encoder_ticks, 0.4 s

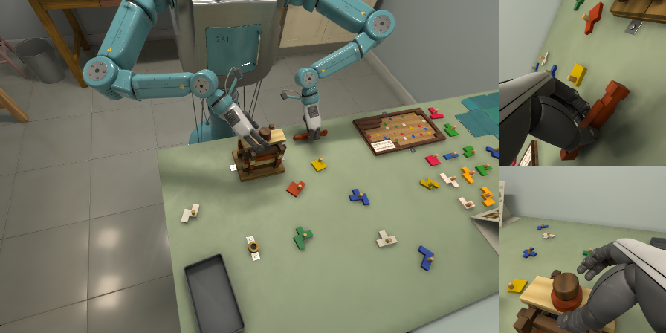R joints 67 39 -70 118 38 -54 93, 506 -10 171, -1 67 -74, 100 2 1, 63, tips 15 8 125, 24 86 126, 6 86 125. L joints 88 51 -117 126 22 -80 88, 440 248 28, 1 29 -96, -100 3 0, 9, tips 16 -35 124, 24 -58 125, 7 -58 125. Torso joints 274. Base. Camera 942 -229 761, -48 23 -85, 28 95 10
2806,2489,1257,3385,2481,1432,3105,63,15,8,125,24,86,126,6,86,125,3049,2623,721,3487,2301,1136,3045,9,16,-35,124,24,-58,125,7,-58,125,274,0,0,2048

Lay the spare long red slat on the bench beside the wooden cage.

2807,2488,1257,3383,2482,1432,3104,64,15,7,125,24,86,126,6,86,125,3028,2608,719,3462,2286,1139,3055,0,17,-39,123,24,-56,124,7,-56,124,274,0,0,2048
